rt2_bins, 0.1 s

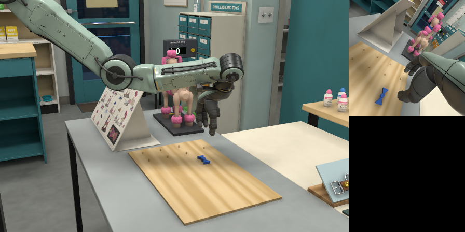R 670 -126 897, 0 0 -100, 1 100 0, 63, tips 19 15 148, 31 98 150, 8 97 149, -14 49 79. Camera 206 -1209 1327, 29 90 -32, 95 -30 0

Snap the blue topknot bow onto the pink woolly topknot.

0 121 117 116 129 128 133 114 128 128 128 128 128 128 128 128 128 128 128 128
